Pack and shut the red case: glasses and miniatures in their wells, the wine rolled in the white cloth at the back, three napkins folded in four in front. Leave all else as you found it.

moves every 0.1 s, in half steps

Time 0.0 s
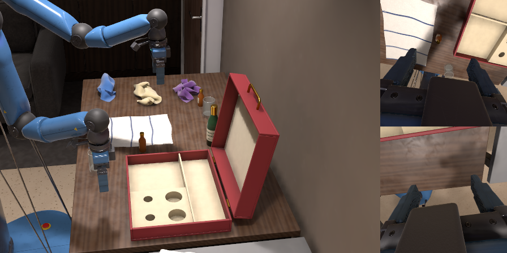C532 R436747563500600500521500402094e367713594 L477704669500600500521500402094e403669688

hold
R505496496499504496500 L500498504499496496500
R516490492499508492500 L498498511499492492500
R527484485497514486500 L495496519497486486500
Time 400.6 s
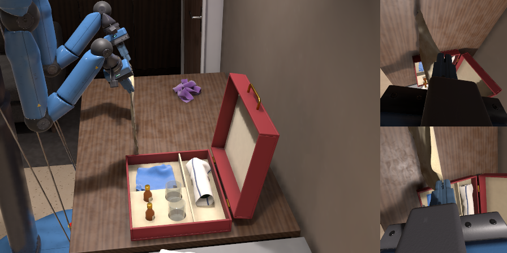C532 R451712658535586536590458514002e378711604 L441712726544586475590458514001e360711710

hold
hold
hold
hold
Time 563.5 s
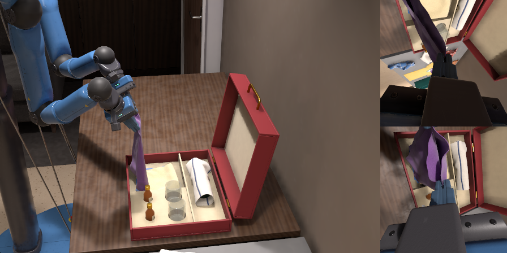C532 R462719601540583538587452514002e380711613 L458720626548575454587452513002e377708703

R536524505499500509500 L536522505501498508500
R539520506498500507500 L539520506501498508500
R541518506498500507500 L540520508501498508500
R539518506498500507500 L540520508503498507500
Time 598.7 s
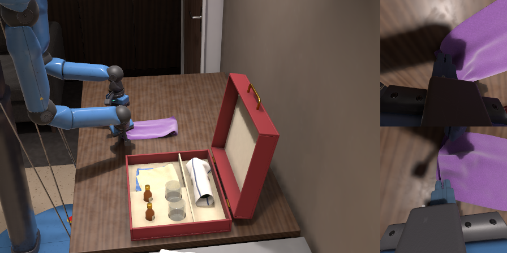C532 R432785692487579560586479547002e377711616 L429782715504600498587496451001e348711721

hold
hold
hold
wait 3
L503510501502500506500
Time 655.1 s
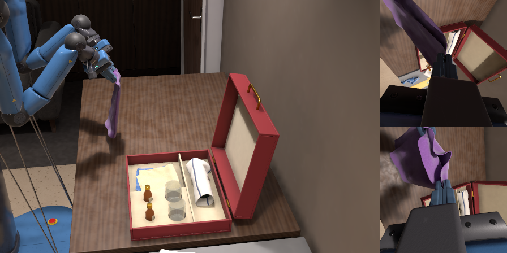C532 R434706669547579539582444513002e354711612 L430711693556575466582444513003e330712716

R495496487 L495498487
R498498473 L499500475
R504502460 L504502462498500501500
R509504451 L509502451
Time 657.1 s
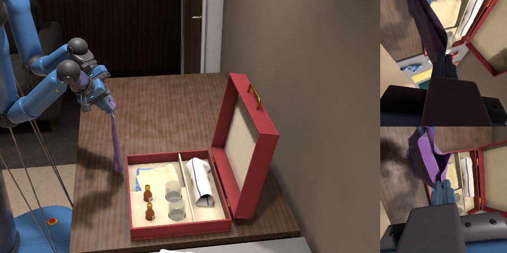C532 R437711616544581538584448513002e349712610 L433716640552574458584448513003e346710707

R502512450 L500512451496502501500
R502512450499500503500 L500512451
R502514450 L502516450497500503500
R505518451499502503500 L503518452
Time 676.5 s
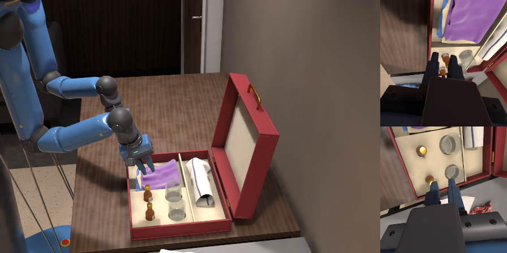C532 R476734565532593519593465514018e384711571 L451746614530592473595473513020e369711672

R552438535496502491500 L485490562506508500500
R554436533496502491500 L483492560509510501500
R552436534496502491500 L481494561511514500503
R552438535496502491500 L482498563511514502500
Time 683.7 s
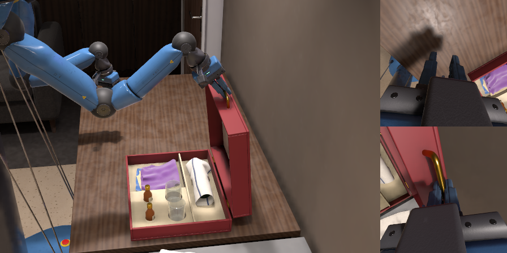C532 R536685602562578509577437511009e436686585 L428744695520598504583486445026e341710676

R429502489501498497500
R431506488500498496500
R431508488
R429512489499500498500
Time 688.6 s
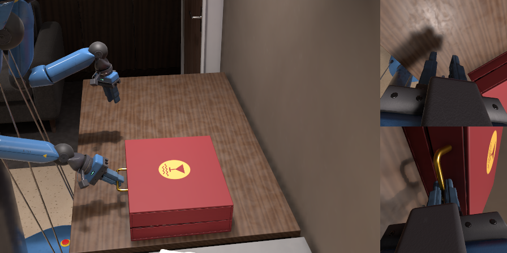C532 R447768588580559513558419510009e331699561 L428744695520598504583486445026e341710677

R497510499
R497508499
R497504499
R497504499
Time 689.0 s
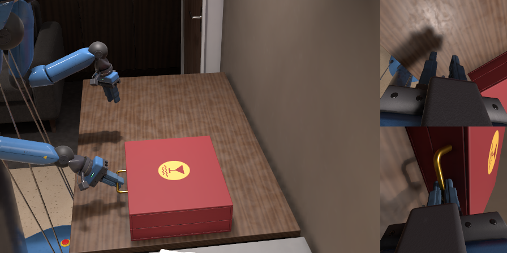C532 R447770588580559513558419510009e331700562 L428744695520598504583485445026e341710677

hold
hold
R497504499500502500514
hold
hold
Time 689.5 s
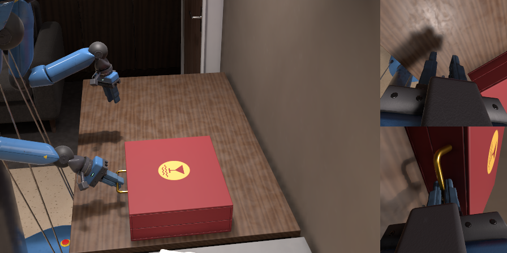C532 R447770588580558512557419509009e331700561 L428744694520598504583486445026e341710676

hold
hold
hold
hold
R500502500501500502500
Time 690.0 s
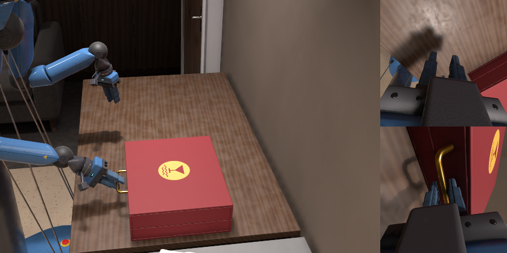C532 R447770588580558512558419509020e331700561 L428744694520598504583486445026e341710676

hold
R500498500
hold
hold
hold
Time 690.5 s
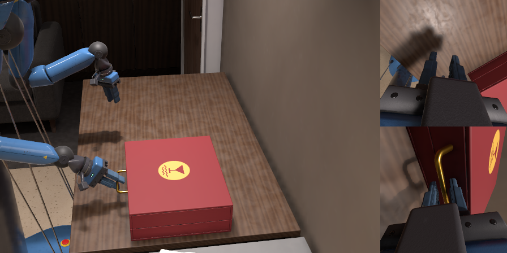C532 R447770588580559512558419509023e331700561 L428744695520598504583486445026e341710677

R489492498
R477480496499500503500
R471468492498500507500
R474458489499500509507
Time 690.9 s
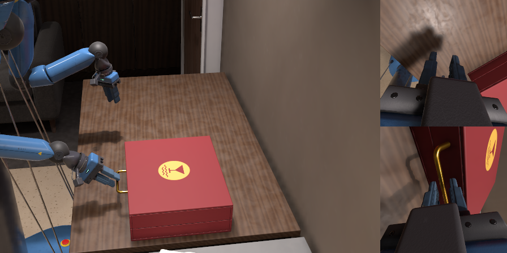C532 R442765587578562512561421510023e327697560 L428744694520598504583486445026e341710677

R480452486498500511500
R485448489498500511513
R491446488498500511500
R496446484499500513512
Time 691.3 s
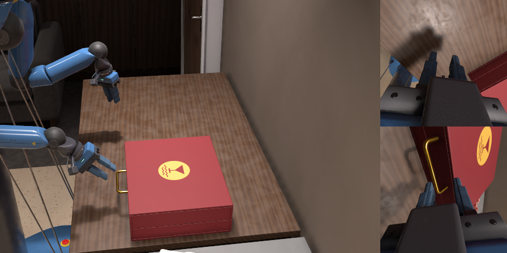C532 R439753584572569511568427511041e321694563 L428744695520598504583486445026e341710676

R498444484499500513500
R496442484499500513506
R496444484497500514500
R498446484497500514500
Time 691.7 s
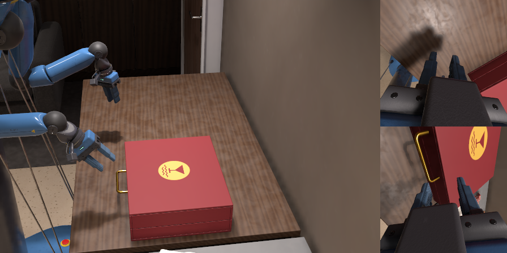C532 R438742581565575510574434512048e320694571 L428744695520598504583486445026e341710677

R499456487499500509500
R499470492500500506500
R500486496
R501496497498500501503
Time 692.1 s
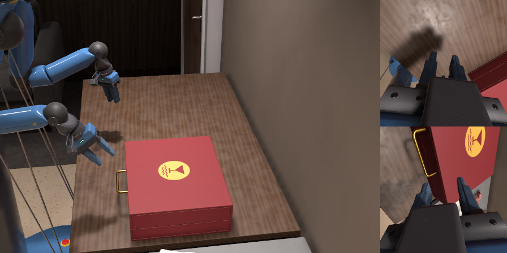C532 R438735579561579510578438512048e323695575 L428744695520598504583486445026e341710677

R500500500
hold
hold
hold
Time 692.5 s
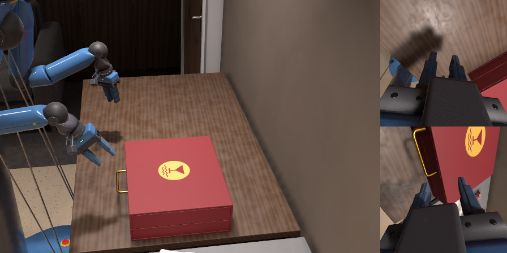C532 R438735579561579509578438513051e323696574 L428744694520598504583486445026e341710676

hold
hold
hold
hold
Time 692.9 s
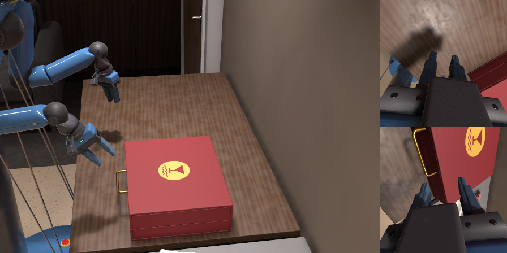C532 R438735579561579509578438513051e323695574 L428744695520598504583486445026e341710677

hold
hold
hold
hold
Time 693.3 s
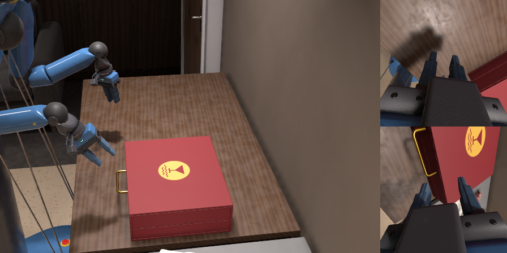C532 R438735579561579509578438513051e323695574 L428744695520598504583486445026e341710677

done
